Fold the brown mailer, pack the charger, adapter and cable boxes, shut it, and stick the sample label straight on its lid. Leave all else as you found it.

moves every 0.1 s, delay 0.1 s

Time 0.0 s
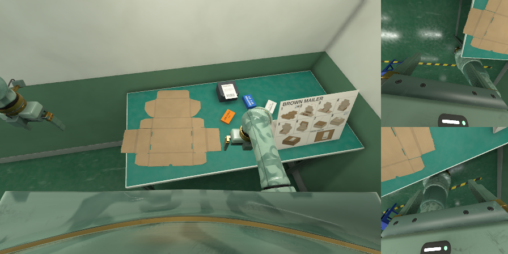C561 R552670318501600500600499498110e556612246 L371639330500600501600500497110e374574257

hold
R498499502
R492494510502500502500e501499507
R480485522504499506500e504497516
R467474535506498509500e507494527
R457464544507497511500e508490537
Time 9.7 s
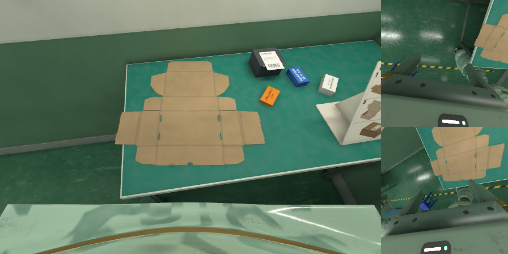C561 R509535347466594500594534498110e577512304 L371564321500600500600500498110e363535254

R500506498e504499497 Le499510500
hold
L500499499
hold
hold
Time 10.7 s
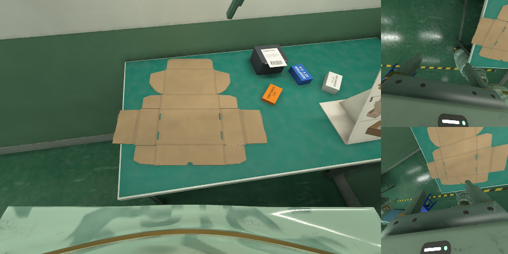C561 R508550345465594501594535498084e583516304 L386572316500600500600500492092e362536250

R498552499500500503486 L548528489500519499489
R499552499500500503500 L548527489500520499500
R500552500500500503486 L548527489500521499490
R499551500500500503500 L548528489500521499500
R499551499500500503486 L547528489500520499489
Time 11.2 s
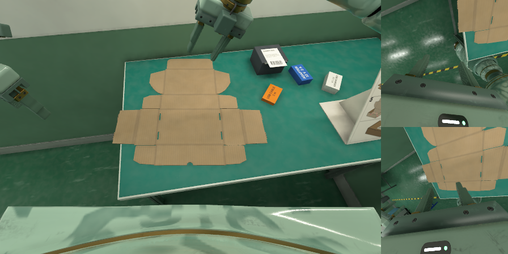C561 R507578346460592501592540498055e588535304 L410587310500600500591500458071e363540254

R499551499500499503500 L547528489500520499500
R499551499500500504487 L547527489500520499490
R499551500500500504500 L547527489500520500500e518523531
R499551500501500503486 L547527490500520500489e522525532
R498551499501500503500 L547527490500520499500e526529530
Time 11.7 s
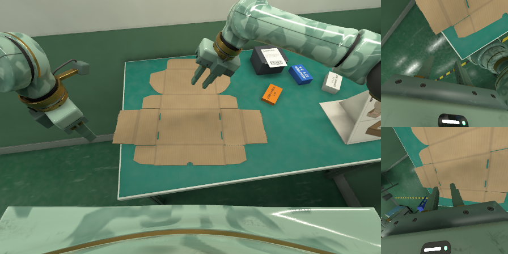C561 R507606346454589500589546499015e589553301 L435602304500600500569501427039e370552269

R498551499500500503486 L547527489500520499490e530532528
R498550500500500503500 L547527489500520499500e534533526
R498548500501500503500 L547527489500520499489e537533522
R495549500 L547527489501520500500e539532519
R492549499 L547527489501520500491e542531516
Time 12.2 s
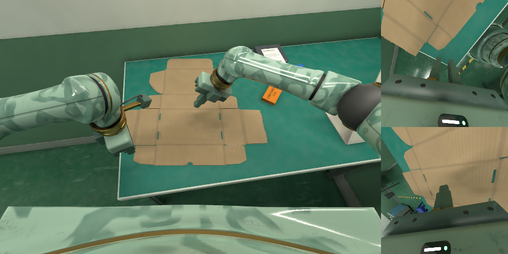C561 R506632345450587500587550499000e585569297 L460616298500600500538500407018e387568283

R493537499 L546527489500520499500e543531511
R497522500 L546527489500520499492e543530506
R500512501 L543527490500517499500e541528501
R501509500 L539529491500514500500e537526495
R500506500 L530538494501508500500
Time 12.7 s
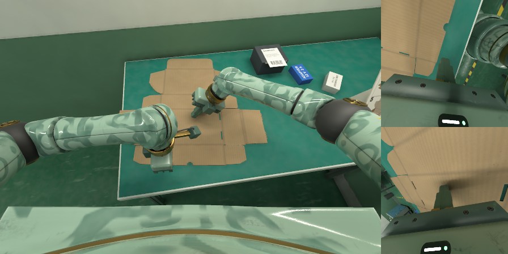C561 R503647346449586500586551499000e578577295 L484631292500600500504500400000e410584288

L521545497
L510537499500500499500
L502523501
L498514501
L498510501
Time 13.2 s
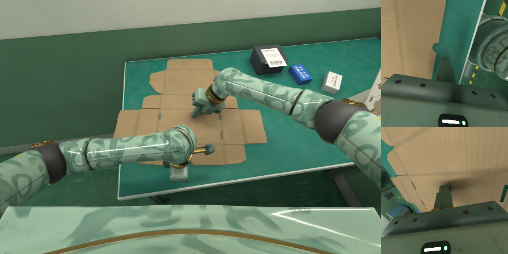C560 R503647346449586501586551499000e577578295 L492649291500600500498500400000e420595282

L499507501
hold
hold
L499504507500501500500
L499501513
L499501515
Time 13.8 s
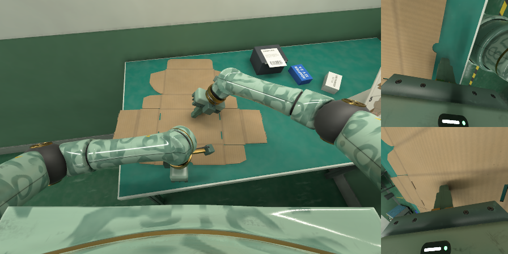C560 R503647346449586501586551499000e577578295 L492649291500600500498500400000e420595282

L500500509
L500497505
L500494504
L500489506
L500485507
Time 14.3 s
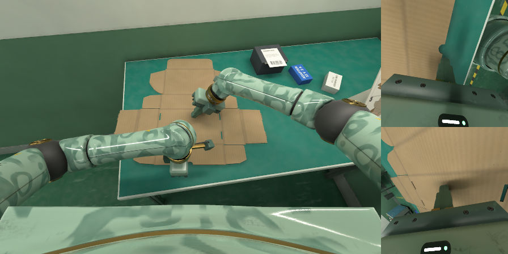C560 R503647346449586501586551499000e577578295 L492648294500600500498500400000e421594283

L500482510
L500480513
L500479518
L500480522
L500482526
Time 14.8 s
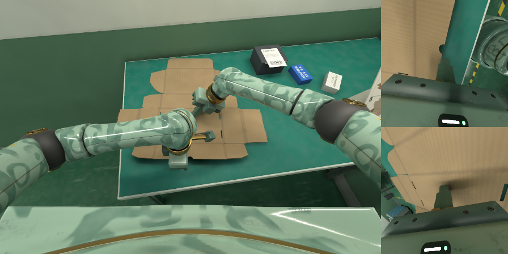C560 R504647347450586501586550500000e577578295 L492639298500600499497499400000e421589288

L500485529e503492509
L500490533502500499500
L500495535
L500502535
L500504531501500500500
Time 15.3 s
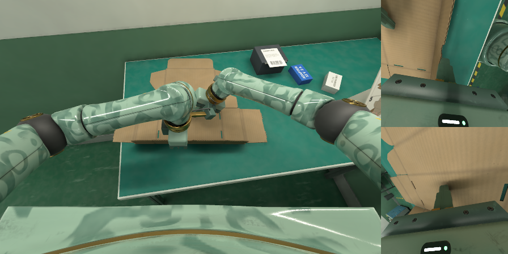C560 R503647346449586501586551500000e577578295 L492631311500600499497499400000e422584294

L499506526
L499508522
L499509516
L499506511
L498497506501498500500
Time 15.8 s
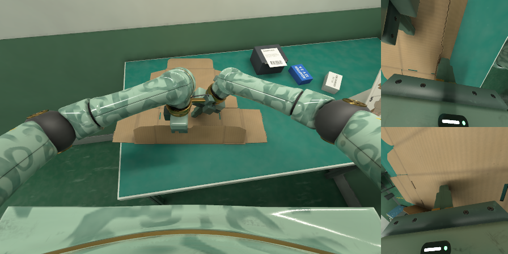C561 R503647346449586501586551499000e577578295 L493634323500600500497500400000e426583295

L495488501501495500500
L486480489501489500500
L476478477500483501500
L466486470500479501500e462494491
L461494469499477500500
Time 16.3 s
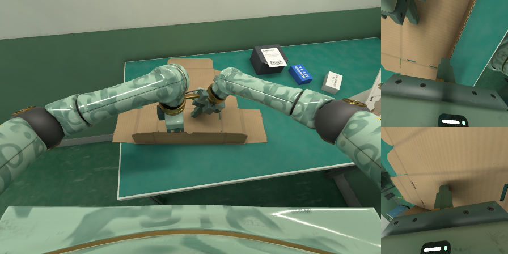C561 R503647346449586501586551499000e577578295 L487628319500600501512501401000e419580295

L459499469499476500500
L459501470499476501500
L462508475499477501500
L466518482499477500500
L472529491499478500500
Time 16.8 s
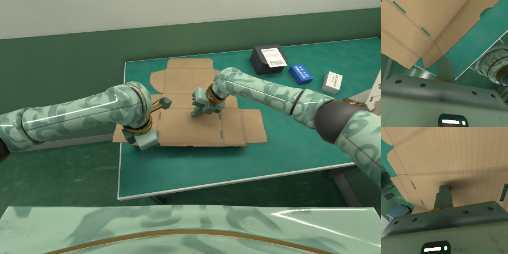C561 R503647346449586501586551499000e578578295 L467628304500600501551501414000e397578285

L477535500499480500500
L482529518499482501500
L488517533500483501500e505506500
L495509537501483501500
L500511534499483500500
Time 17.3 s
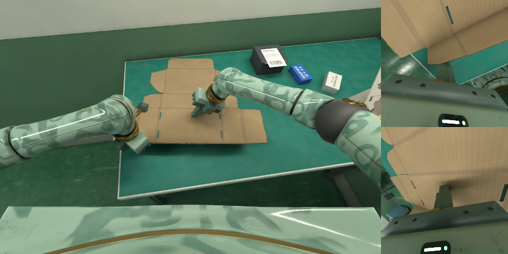C560 R503647347450586501586551499000e577578296 L456640310500600501578500438000e391581278

L511501529500483499500
L519498522500484500500
L525493517500484500500
L528489513500484500500
L529487506501483500500
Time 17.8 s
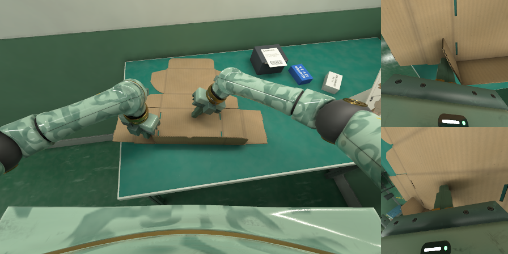C560 R504647346450586501586550499000e578578295 L463641323500600500594500465000e402583284

L529488500501483500500
L527489494500484500500
L524491490499485500500
L519498487500491499500
L514503486500497499500
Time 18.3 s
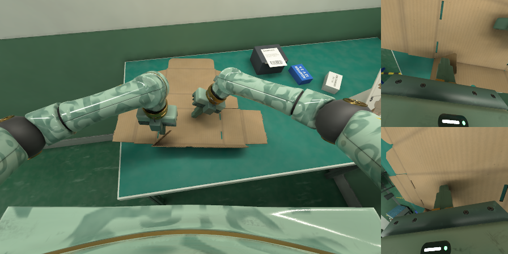C560 R504647346450586501586550499000e578578295 L477635321499600500600501494000e412582291

L510505487
L505504492
L493498506
L481490520
L471488524
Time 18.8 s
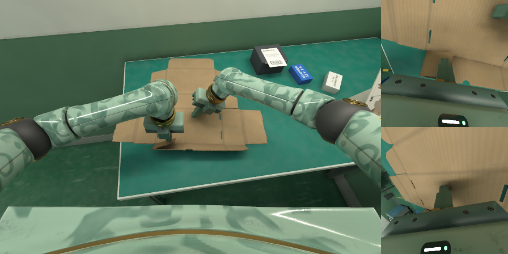C560 R503647346450586501586550499000e577578295 L481636317500600500600500497000e413583291

L466491522e480492495
L462499525
L461506531
L463510537
L466511541
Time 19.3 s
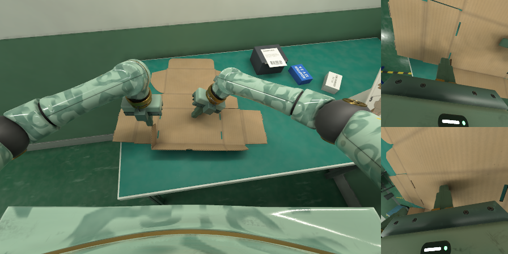C560 R504647346450586501586550499000e578578295 L463634331500600500600500497000e404579289

L469512546
L473514548
L480519547
L486522543501500501500
L493522526
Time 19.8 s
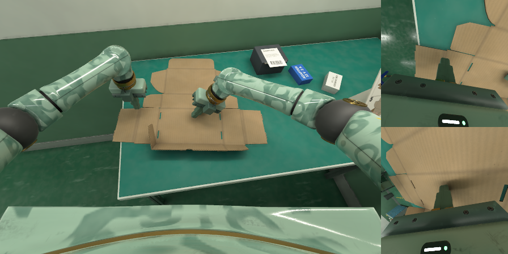C560 R504647346450586501586550499000e578578295 L448641355501600499600499497000e411578294

L498517510
L500514502
L500511500
L500509500
L500509500
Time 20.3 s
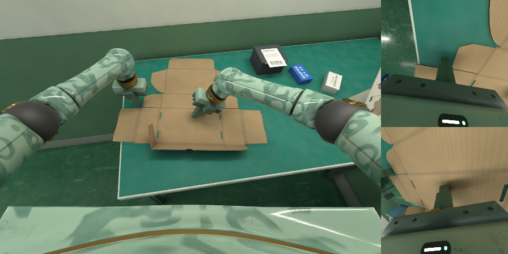C560 R504647346450586501586550499000e577578295 L446648362500600501600500497000e419578297

hold
hold
L507505503499501500500
L513501506
L515500506500501499500
L510500503
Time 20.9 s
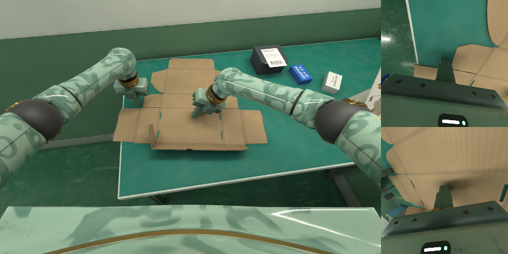C560 R504647346450587501587550499000e578578295 L448648363499600500600501496000e421577298

L505497501
L506494501
L507489501
L508485501
L511482501
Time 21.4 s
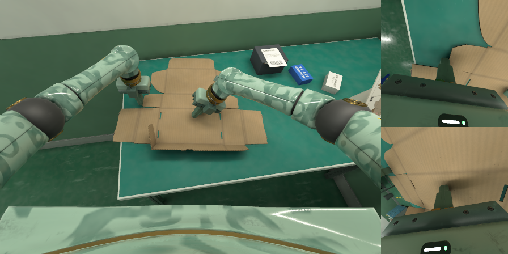C560 R504647346450587501587550499000e578578295 L450646363499600500600501496000e422577298

L513481501
L517481501
L521482501
L525484501
L529488501
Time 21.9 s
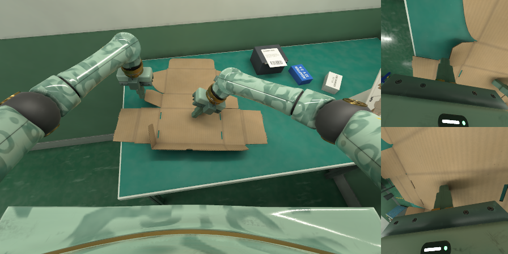C560 R504647346450587501587550499000e578578295 L455635363498600500600502496000e421574300

L533492501
L535497501
L533500500
L532505499
L530511499
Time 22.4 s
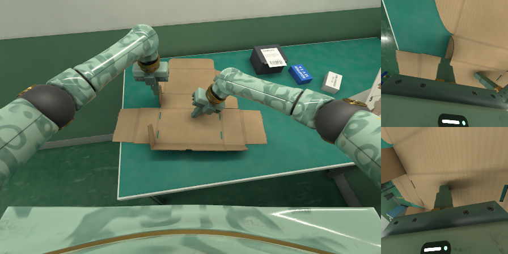C560 R503647346450586501586550499000e577578295 L470631363500600500600500496000e430572303

L527516499
L521520499
L515520500
L509518500
L505515500
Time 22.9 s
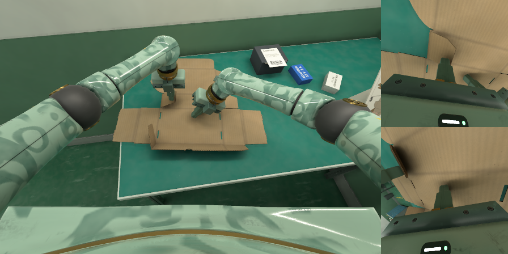C560 R504647346450586501586550499000e577578295 L483640362500600500600500496000e443573302

L503512500
R500503499 L501506500
R506492496500501498500 L495492500
R515481492499502496500 L488480500
R528477487499502495500 L481475494
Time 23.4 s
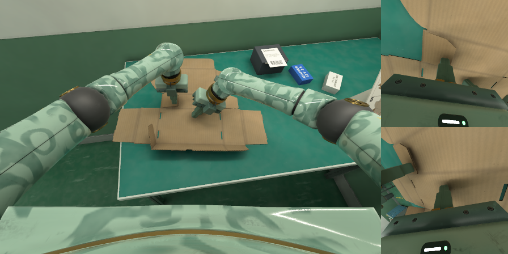C561 R505646345451587501587549499000e579577294 L484643361500600500600500496000e445574301

R538483483500501493500 L479478485
R545489480500500492500 L490489474e465509492
R548493478499500493500 L506500466
R550494478499500493500 L519508466
R549494477499500492500 L525513470
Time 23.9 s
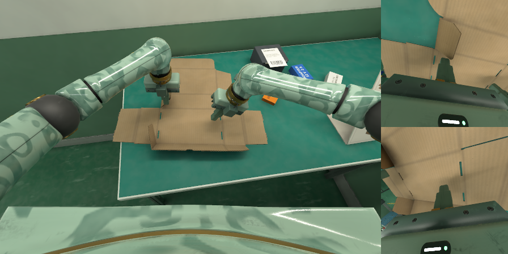C561 R524638336461592502592539497000e599569289 L479635352500600501600500496000e429577299

R546496473499499492500 L528517473
R543499469499499492500 L527519477
R541502464499500492500 L517517486
R536503464499500493500 L506514494
R522501477499500496500 L501508498
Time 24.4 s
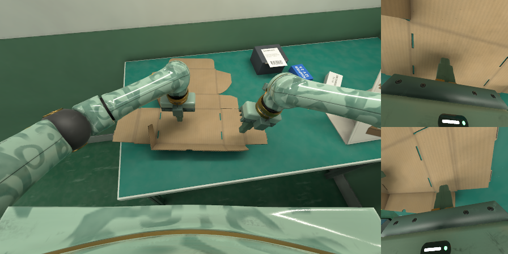C561 R547637321474597502597526497000e616563277 L491644340500600500600500496000e434584295

L500503500
R501500499499500499500
hold
R500500496 L499500499
R502502479 L499504499
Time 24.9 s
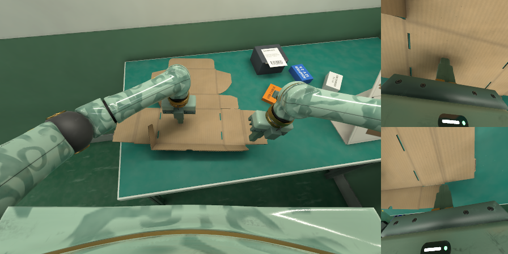C561 R553638315478598501597522497000e620561273 L491646339500600500600500496000e434584294

R502505462500500499500 L500508499
R495505458 L501506499
R485505465 L501505499
R473505480
R467504498
